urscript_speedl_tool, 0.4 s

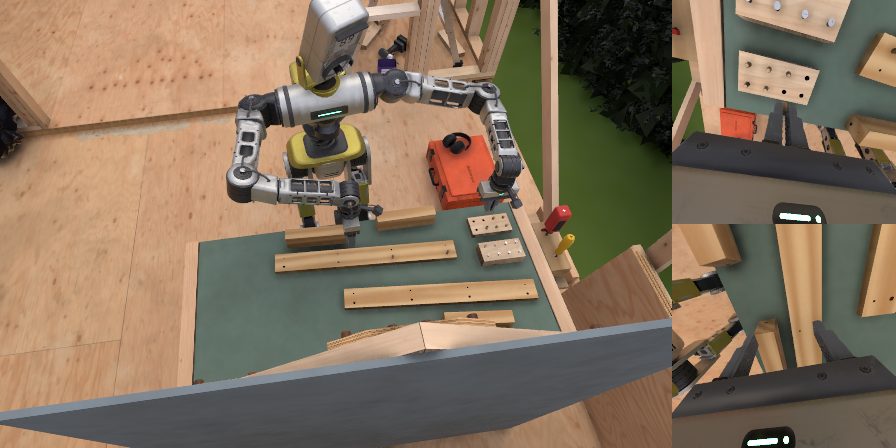R -3 1186 695, 0 100 0, 13 0 -99, 78. L 456 1197 785, 0 100 0, -99 0 -13, 6. Base. Camera 1317, -3 85 52, 100 4 0

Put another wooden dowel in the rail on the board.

speedl(in_tool([0.000, 0.000, 0.000, 0.00, 0.00, 0.00]), a=5) # right
rq_move(75) # right
speedl(in_tool([0.000, 0.000, -0.058, 0.00, 0.00, 0.00]), a=5) # left
rq_move(255) # left
set_base([0.000, 0.000, 0.000])
